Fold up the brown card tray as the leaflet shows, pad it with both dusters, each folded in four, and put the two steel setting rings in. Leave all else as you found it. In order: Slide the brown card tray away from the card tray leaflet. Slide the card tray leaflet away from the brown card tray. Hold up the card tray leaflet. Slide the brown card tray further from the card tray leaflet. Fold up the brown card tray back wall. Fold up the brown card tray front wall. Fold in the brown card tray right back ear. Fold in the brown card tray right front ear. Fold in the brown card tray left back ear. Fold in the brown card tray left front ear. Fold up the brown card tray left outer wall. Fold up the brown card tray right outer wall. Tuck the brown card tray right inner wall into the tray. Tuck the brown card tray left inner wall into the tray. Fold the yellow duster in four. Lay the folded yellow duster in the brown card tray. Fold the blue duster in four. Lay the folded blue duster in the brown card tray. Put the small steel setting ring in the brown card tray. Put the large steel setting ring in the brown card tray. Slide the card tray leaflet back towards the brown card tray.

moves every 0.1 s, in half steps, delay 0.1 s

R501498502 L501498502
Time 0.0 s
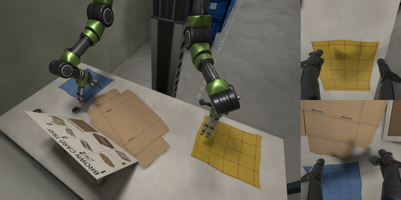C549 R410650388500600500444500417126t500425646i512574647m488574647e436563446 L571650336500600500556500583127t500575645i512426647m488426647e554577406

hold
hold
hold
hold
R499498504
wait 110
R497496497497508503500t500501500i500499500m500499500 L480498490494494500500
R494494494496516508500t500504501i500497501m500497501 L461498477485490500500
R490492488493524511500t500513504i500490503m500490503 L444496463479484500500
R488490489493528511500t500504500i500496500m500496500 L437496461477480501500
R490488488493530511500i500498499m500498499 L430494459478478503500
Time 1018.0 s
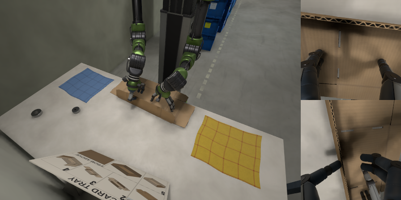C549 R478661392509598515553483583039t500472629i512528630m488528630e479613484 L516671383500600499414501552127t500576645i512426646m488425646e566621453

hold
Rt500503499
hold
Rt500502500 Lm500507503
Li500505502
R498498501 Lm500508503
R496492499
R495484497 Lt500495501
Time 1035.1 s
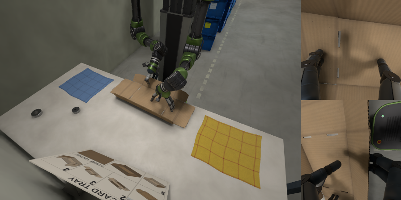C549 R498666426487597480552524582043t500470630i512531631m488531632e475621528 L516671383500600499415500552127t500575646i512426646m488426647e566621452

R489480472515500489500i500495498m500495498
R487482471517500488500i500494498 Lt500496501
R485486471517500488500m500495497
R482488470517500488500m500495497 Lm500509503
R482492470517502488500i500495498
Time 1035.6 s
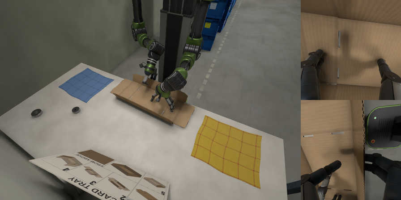C549 R495663421495600492553509584041t500470630i512529631m488529630e479621520 L515671383500600499415501552127t500575645i512426646m488426647e566621452

R480496471518502490500m500495498
R480500471518500490500i500496498
R480502471517500488500
R481506473517500488500i500496498 Li500501501
R481508474515500489500 Lt500495502
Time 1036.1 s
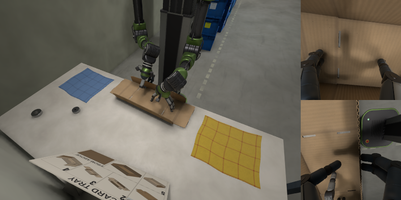C549 R492663416503600504553495584040t500470630i512528630m488528630e480620512 L516671383500600499414501552127t500575645i512426646m488426647e566621452

R483510474514500491500m500497499
R485510478514500491500
R486510481512500492500i500497499 Lm500508503
R488510483510500493500m500497500 L503520503
R489512487509500495500i500498499 Lt500495503
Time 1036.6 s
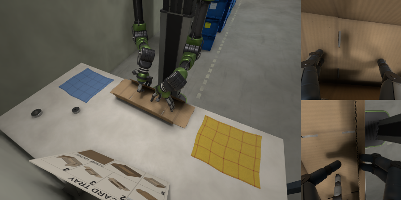C549 R489665412510598515552482583040t500470630i512528630m488528630e481619502 L515671383500600499414501552127t500575645i512426647m488426647e566621452

R492510488507500496500m500498500
R493510492505500496500
hold
R497504497502500499500i500498500 Lt500495502
hold
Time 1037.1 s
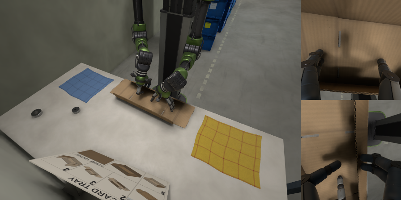C549 R488666411512597519552478583040t500470630i512528630m488528630e481618500 L516671383500600499414500552127t500575646i512426647m488426647e566621452

hold
R501496504495500504500i500499500
R507490510490500507500m500498500 Lt500495501
R515484522485500511500
R520482529480500515500
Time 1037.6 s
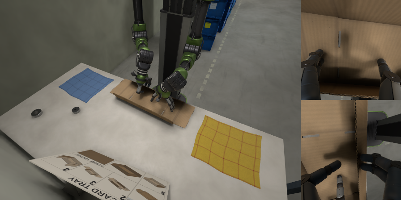C549 R489665412509599514553483583040t500470630i512528630m488528631e481619503 L515671383500600499414501552127t500575645i512426647m488426647e566621452

R524484536478500515500m500499500
R527490538476500516500
R526494536476500516500 Lm500508502
R523498533478500515500t500498500i500503501m500502500 Li500501500
R518490524m500503500
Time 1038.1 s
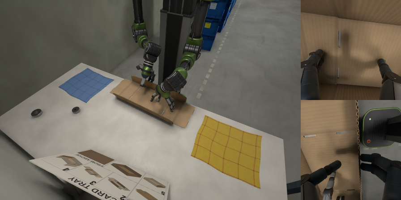C549 R494662419497600496553505585041t500470630i512528630m488528631e480621517 L515671383500600499414501552127t500575645i512426647m488426646e566621452

R509480514493500504500t500497500i500504501m500505500 Lt500494503
R504472507t500497501i500504501m500505501
R501468504t500497502i500504502m500505502 Lm500508504
R499468503t500496504i500504504m500503504
R497466503502502499500t500496505i500504505m500503505
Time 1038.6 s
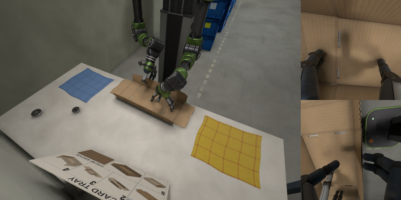C549 R495656422495600492553509584052t500465632i512535633m488535633e479621520 L515671383500600499414500552127t500575646i512426646m488426647e566621452

R489468504504506499500t500495506i500504506m500504506 L503520503
R481468506503512497500t500496505m500503505
R464468511505516496500t500495506i500504506m500503506
R449468518505518496500t500497505i500503505m500503505 Li500502501
R433468526507518496500t500495506i500504506m500503506
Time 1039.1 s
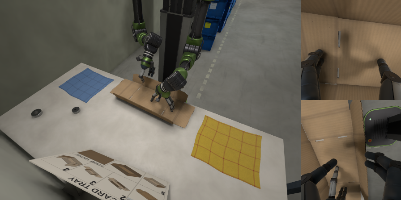C549 R490649424497600495560505580066t500458641i512541642m488541642e479621519 L515671383500600499414501552127t500575646i512426646m488426647e566621452

R421470529507518496500i500503504m500504504 Lt500495502
R410468533505516496500t500494503i500506503m500506503 L504520505
R410470533505516496500i500504501 L506520506m500508502
R434480523
R466490513 Li500502501
